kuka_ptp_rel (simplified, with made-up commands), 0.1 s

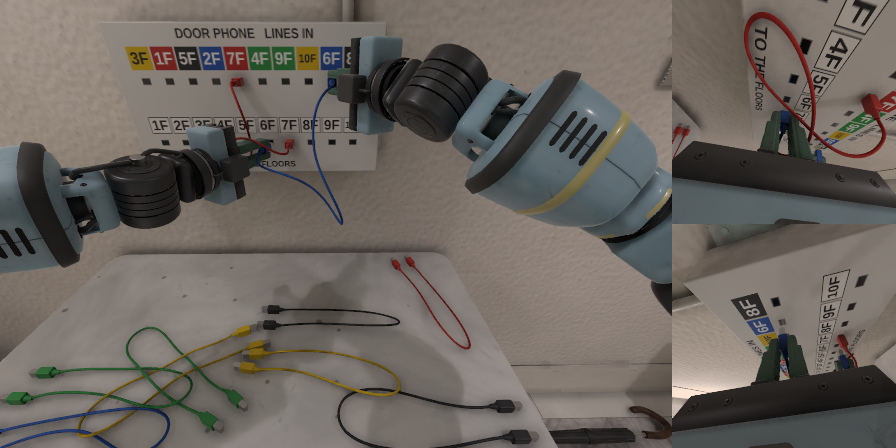R joints 128 18 -67 81 34 -38 -42, 739 20 1167, 84 54 0, 0 0 -100, 12. L joints 142 45 -106 98 0 -24 12, 735 154 1060, 89 -45 0, 0 0 100, 12. Torso joints 279. Base. Head 2 31. Camera 242 3 1203, 86 3 -51, 3 -100 0

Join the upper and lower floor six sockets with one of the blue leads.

R: PTP_REL {A1 0.15, A2 -0.39, A3 -0.19, A4 -1.27, A5 0.50, A6 0.79, A7 -0.62}
R: GRIP(0.0)
L: PTP_REL {A1 -0.27, A2 -0.36, A3 0.18, A4 -0.94, A5 -0.09, A6 0.54, A7 0.00}
L: GRIP(0.0)
